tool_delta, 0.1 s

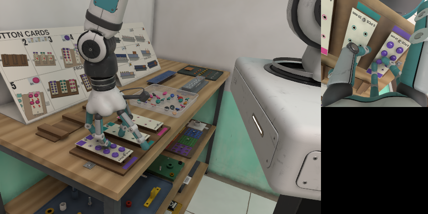R -106 351 561, 11 99 8, -79 14 -60, 38, tips 0 -26 146, 112 -37 130, 16 22 146, -16 22 146, -113 -37 129. Base. Camera 393, 3 41 91, 100 -8 0

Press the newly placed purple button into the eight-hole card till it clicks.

R500497499500500500514t500491500i501500499m504507500r496506500l500500500
